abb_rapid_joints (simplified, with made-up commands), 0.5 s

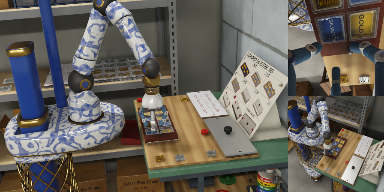R joints -23 20 -55 133 27 39 -13, 344 -140 86, -1 1 -100, 78 -63 -1, 55, tips 0 -36 147, 31 18 146, -31 18 146. Torso joints 542. Base. Camera 194 -1430 766, 8 92 -39, 99 -12 -6
MoveAbsJ [-23.3,20.0,-55.3,133.3,26.6,38.9,-13.0], v10, fine, tool0;
g_MoveTo 55.0;
Set_thumb [0.0,-35.6,146.6];
Set_index [30.6,17.7,146.5];
Set_middle [-30.8,17.9,146.3];
Set_torso [542.5];
Set_base [0.0,0.0,0.0];

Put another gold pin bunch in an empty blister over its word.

MoveAbsJ [0.6,28.7,-49.1,120.4,30.7,44.5,-40.0], v300, fine, tool0;
g_MoveTo 55.1;
Set_thumb [0.0,-35.7,146.6];
Set_index [31.6,18.1,146.3];
Set_middle [-30.8,18.0,146.2];
Set_base [-0.1,0.0,0.0];
